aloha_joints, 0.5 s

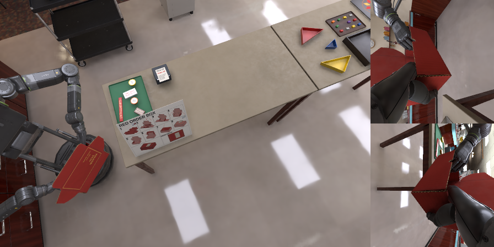R joints 54 52 -70 115 55 -41 -38, 466 -115 131, 60 -1 -80, 1 100 0, 4, tips 14 37 124, 21 56 124, 4 57 124, -12 58 121, -27 57 109. L joints 52 55 -69 116 57 -38 -41, 462 133 131, 61 0 -79, -1 100 0, 5, tips 13 -35 124, 21 -55 125, 4 -56 124, -12 -57 122, -28 -57 109. Torso joints 349. Base. Camera 1139 96 1309, -16 31 -94, 93 37 -3
[0.900, 0.966, -1.200, 2.032, 0.998, -0.666, -0.715, 0.05, 0.013, -0.035, 0.124, 0.021, -0.055, 0.125, 0.004, -0.056, 0.124, -0.012, -0.057, 0.122, -0.028, -0.057, 0.109, 0.937, 0.905, -1.228, 2.011, 0.967, -0.708, -0.656, 0.05, 0.014, 0.037, 0.124, 0.021, 0.056, 0.124, 0.004, 0.057, 0.124, -0.012, 0.058, 0.121, -0.027, 0.057, 0.109, 0.349, 0.000, 0.000, 0.000]

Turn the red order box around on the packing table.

[0.899, 0.966, -1.200, 2.031, 0.998, -0.665, -0.715, 0.00, 0.013, -0.048, 0.120, 0.020, -0.049, 0.123, 0.004, -0.054, 0.124, -0.012, -0.054, 0.121, -0.028, -0.057, 0.109, 0.937, 0.905, -1.229, 2.011, 0.969, -0.706, -0.659, 0.00, 0.016, 0.054, 0.118, 0.020, 0.049, 0.121, 0.005, 0.052, 0.122, -0.013, 0.058, 0.121, -0.027, 0.057, 0.109, 0.349, -0.102, 0.128, -0.075]
